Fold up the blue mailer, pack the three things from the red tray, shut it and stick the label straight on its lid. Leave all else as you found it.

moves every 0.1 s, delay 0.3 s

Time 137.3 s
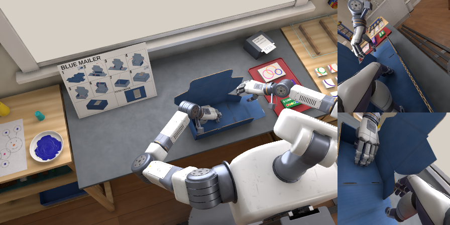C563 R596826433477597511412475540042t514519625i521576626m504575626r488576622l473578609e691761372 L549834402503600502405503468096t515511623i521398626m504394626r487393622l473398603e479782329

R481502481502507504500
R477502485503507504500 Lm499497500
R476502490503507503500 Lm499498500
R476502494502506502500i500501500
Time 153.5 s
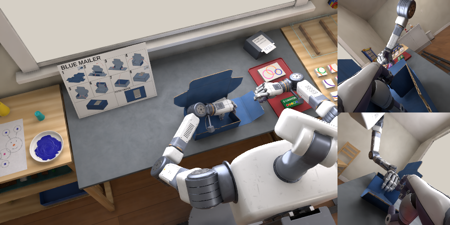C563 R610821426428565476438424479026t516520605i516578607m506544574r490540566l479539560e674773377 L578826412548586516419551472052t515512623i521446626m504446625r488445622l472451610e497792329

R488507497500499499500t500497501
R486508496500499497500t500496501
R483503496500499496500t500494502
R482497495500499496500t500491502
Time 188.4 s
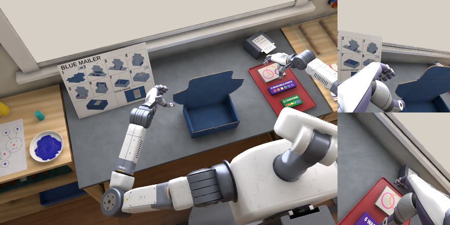C563 R636813469500600499451500587096t515488623i521606624m504606625r487607622l472603603e690751379 L500781409571564530539500408067t515494624i521412625m504412625r488412621l473410609e456767293

hold
hold
hold
hold
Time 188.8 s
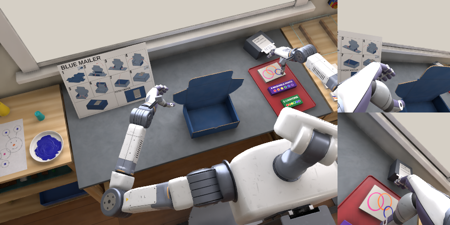C563 R641814478500600500458500591096t515488623i521606624m504606625r487607622l472603603e686752383 L500781409571564530539500408067t515494624i521412625m504412625r488412621l473410609e456767293

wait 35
R500512500
R500525500e494506501
R499535500500501500500
R500536501
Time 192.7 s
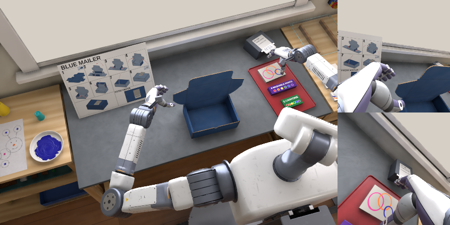C563 R641814478500600500458500591096t515488623i521606624m504606625r487607622l472603603e686752383 L500781409571564530539500408067t515494624i521412625m504412625r488412621l473410609e456767293

R500533500 L500500500
R500525500
R500514500
hold
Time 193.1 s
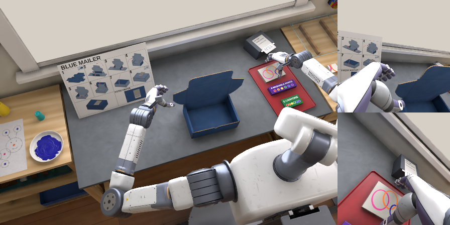C563 R641826478500600500459500591096t515488623i521606624m504606625r487607622l472603603e682756383 L500781409571564530539500408067t515494624i521412625m504412625r488412621l473410609e456767293

hold
hold
hold
hold
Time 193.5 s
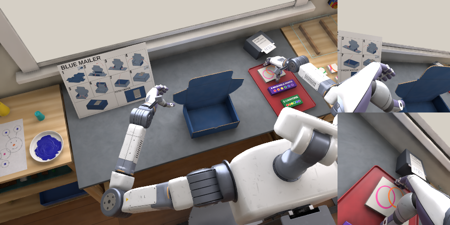C563 R641832478500600500459500591096t515488623i521606624m504606625r487607622l472603603e679759384 L500781409571564530539500408067t515494624i521412625m504412625r488412621l473410609e456767293

Rt500504501i500498501m500498500r500498500l500498501
Rt500510502i500495502m500495500r500495500l500496502
Rl500496502
Rt500508501i500495501m500495500r500496500l500495502
Ri500498500m500495500r500496500l500495502
Rt500499500i500503499m500495500r500495500l500495502
Rm500495500r500495500l499494501
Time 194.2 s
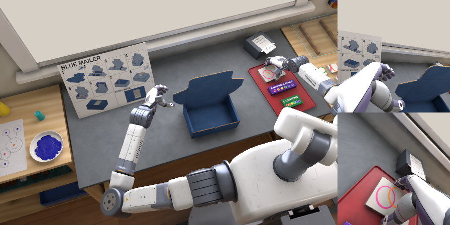C563 R641832478500600500459500591091t515496625i521602626m504602625r488602622l473598606e679759384 L500781409571564530539500408067t515494624i521412625m504412625r488412621l473410609e456767293

Rm500495500r500495500l499495501
Rt500508501i500501500m500499500r500498500l499508497
Rt500516502i500496501m500499500
Rt500524501i500492502m500497500r500498500
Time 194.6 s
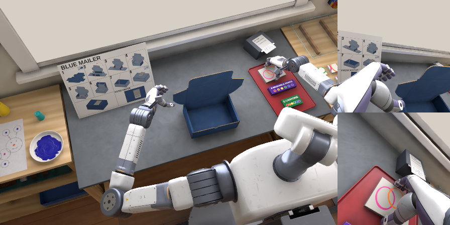C563 R641832478500600500459500591089t515495624i521600626m504597625r488597622l473589609e680759384 L500781409571564530539500408067t515494624i521412625m504412625r488412621l473410609e456767293

R500488500t499520501m500494500
R499472500m500492501r500495501l500501500
R499455499i500492502
R497447495500498500500t498517501
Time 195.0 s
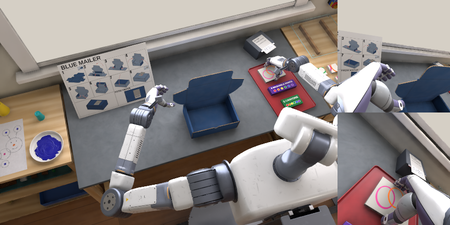C563 R641832478500600500459500591085t516499625i521600626m504598625r487598621l472595607e680759384 L500781409571564530539500408067t515494624i521412625m504412625r488412621l473410609e456767293

R490452482500494500500m501492500
R481467466500489500500e524484488
R474483454499486500500e523488485
R471492450499485501500t498519501i500494501m501494500r501497500
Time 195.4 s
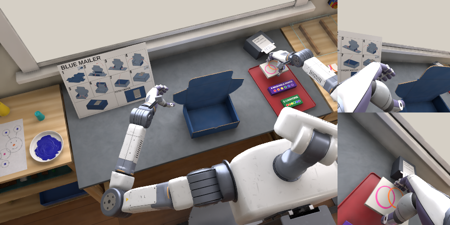C563 R640817477500600500458500591085t516499625i521599626m503598626r487597622l472596607e685754383 L500781409571564530539500408067t515494624i521412625m504412625r488412621l473410609e456767293

R469498448499484501500
R468499448499483500500
R469498449499483500500
R469498448500483500500
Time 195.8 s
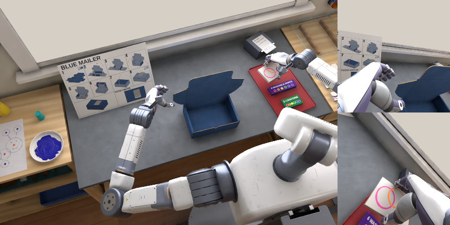C563 R631807461500600500443500582085t515498625i521599626m504597626r487597622l472596607e694748377 L500781409571564530539500408067t515494624i521412625m504412625r488412621l473410609e456767293

R469499448500484501500
R470498449499484501500t501520501i499495501m500494500r500496501
R468498450499483500500
R465498453499481500500
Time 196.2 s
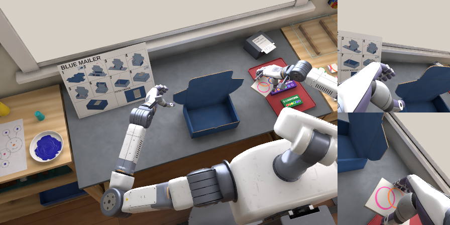C563 R618807440501600501426500567085t514498625i521598626m504597626r488597622l472596607e699747372 L500781409571564530539500408067t515494624i521412625m504412625r488412621l473410609e456767293

R463498463499481500500
R461499474499480500500e482509517
R460499484500479500500
R459500490500479500500
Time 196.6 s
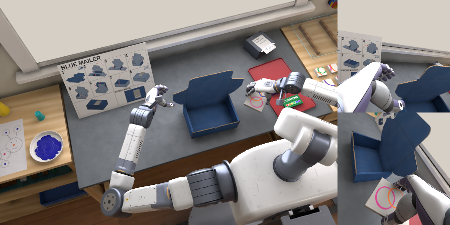C563 R605806420500600500412500547085t515498625i521598626m504597626r488597622l472596607e699749371 L500781409571564530539500408067t515494624i521412625m504412625r488412621l473410609e456767293

R460500493500480500500
R460500494500480501500
R460499494500479501500
R459500493499479500500
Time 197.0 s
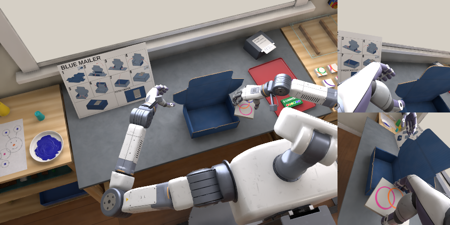C563 R589806412501600500402501520085t515498625i521598626m504597626r488597622l472596607e689753379 L500781409571564530539500408067t515494624i521412625m504412625r488412621l473410609e456767293

R455502494500481500500
R451506494500484500500
R453509494500489500500
R462510496
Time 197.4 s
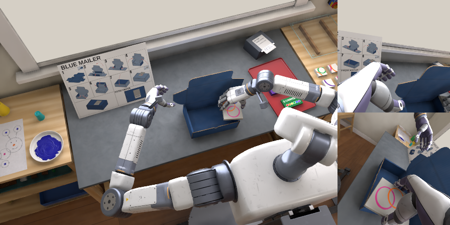C563 R573806409500600500400500491085t515498625i521598626m504597626r488597622l472596607e674758388 L500781409571564530539500408067t515494624i521412625m504412625r488412621l473410609e456767293

R477508498
R491504499
R499501500500500501500
hold
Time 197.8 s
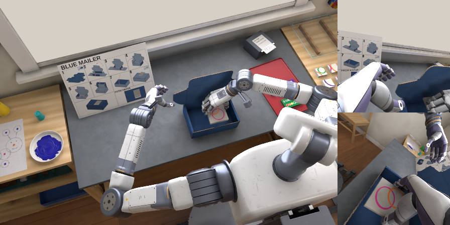C563 R555809407501600500403501475085t515498625i521598626m504597626r488597622l472596607e655761394 L500781409571564530539500408067t515494624i521412625m504412625r488412621l473410609e456767293

hold
R500517500e500503498
R501534500
R501547500
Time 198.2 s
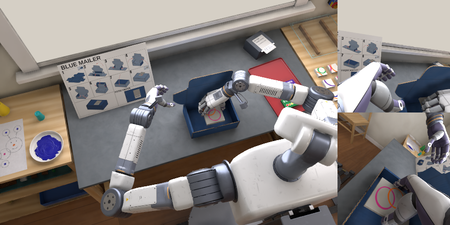C563 R552810407500600500403500475085t515498625i521598626m504597626r488597622l472596607e653762394 L500781409571564530539501408067t515494624i521412625m504412625r488412621l473410609e456767293

R501547501
R501537500
R500524500501500500500
R499511500
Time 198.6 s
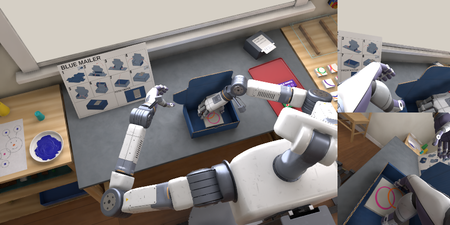C563 R552821407500600500403500475085t515498625i521598626m504597626r488597622l472596607e652766392 L500781409571564530539500408067t515494624i521412625m504412625r488412621l473410609e456767293

R500504500
hold
hold
Rt500510501i500498501m500497500r500499500
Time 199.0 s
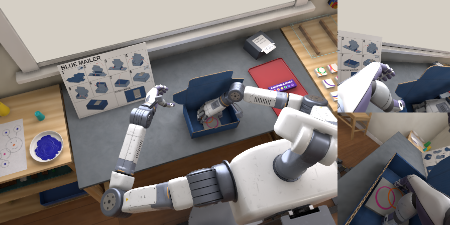C563 R552832407500600500403500475085t515498625i521598626m504597626r488597622l472596607e651770389 L500781409571564530539500408067t515494624i521412625m504412625r488412621l473410609e456766293

R500499500t500499500i500501500m500499500r500499500
Rt500498500i500502499m500502500r500502500l500502499
R500495500t500496500m500504500r500504500l500504498
R500483499t500497500m500505500r500505500
R501469497
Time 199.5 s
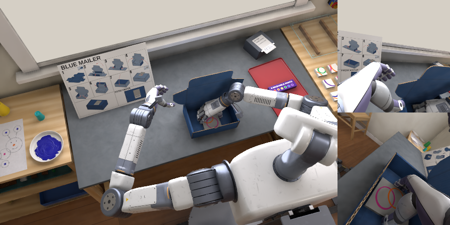C563 R553832407500600500403500475087t515496624i521599626m504597626r487597622l472596607e651770389 L500781409571564530539500408067t515494624i521412625m504412625r488412621l473410609e456767293

R502457493t500497499i500505498m500504500r500504500l500503499
R505451490500501500500i500507498l500503498
R515453492500506500500e523480507
R525463496499511500500i501506498r500501500l499502499
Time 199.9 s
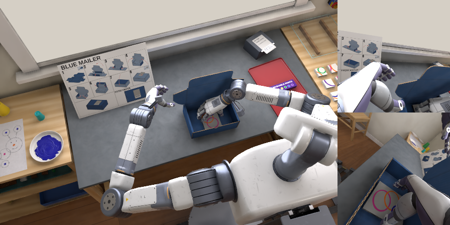C563 R553824406500600500403500475092t515492624i520596627m504602626r487602622l472600605e652768390 L500781409571564530539500408067t515494624i521412625m504412625r488412621l473410609e456767293

R535478502499515500500t500499500i501504499
R539491507499518500500
R541499510500519500500i500504499l500502499
R540501510500519500500
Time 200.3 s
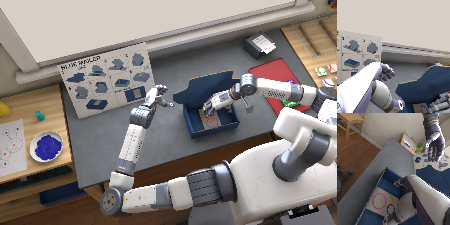C563 R560807404500600500401500485096t515490624i521600626m504604626r487605622l473601604e661761392 L500781409571564530539500408067t515494624i521412625m504412625r488412621l473410609e456767293

R541501510500519499500
R541501510500519499500
R541501510500519500500
R540501511500519500500
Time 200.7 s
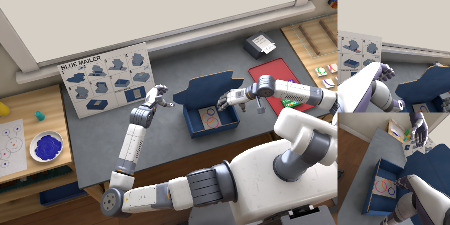C563 R576806407500600500401500512096t515489623i521604625m504604626r487605622l472604603e678758386 L500781409571564530539500408067t515494624i521412625m504412625r488412621l473410609e456767293

R541501513500520500500
R542502516500520500500
R544503521500519500500
R544504527500519500500
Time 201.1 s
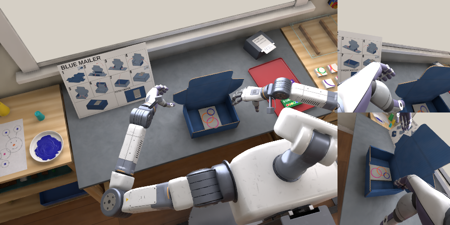C563 R593806412500600500408500538096t515489623i521604625m504604626r487605622l472604603e692754377 L500781409571564530539501408067t515494624i521412625m504412625r488412621l473410609e456767293

R544505531500518500500
R543506534500517499500e511487491
R543506535500517499500e508488494
R543506536500517500500
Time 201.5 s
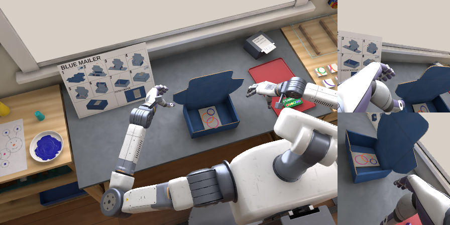C563 R611807421500600500421500562096t515489623i521604625m504604626r487605622l472604603e701748368 L500781409571564530539501408067t515494624i521412625m504412625r488412621l473410609e456767293

R543506535500517500500
R543506535500517500500
R543505536500517500500
R541505535500516500500
